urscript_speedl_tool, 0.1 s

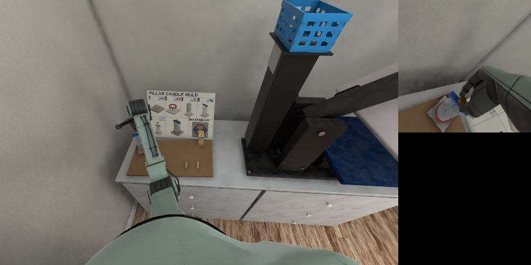R -335 638 578, 0 100 1, -59 -1 81, 5, tips 12 39 149, 27 71 150, 9 54 83, -14 50 74. Base. Camera 814, 0 75 66, 100 0 0

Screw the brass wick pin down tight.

speedl(in_tool([0.000, 0.000, 0.000, 0.00, 0.00, 0.00]), a=5)
rq_move(254)
set_thumb([0.010, 0.003, -0.005])
set_index([0.000, 0.000, 0.000])
set_middle([0.000, 0.000, 0.000])
set_ring([0.000, 0.000, 0.000])
set_base([0.000, 0.000, 0.00])
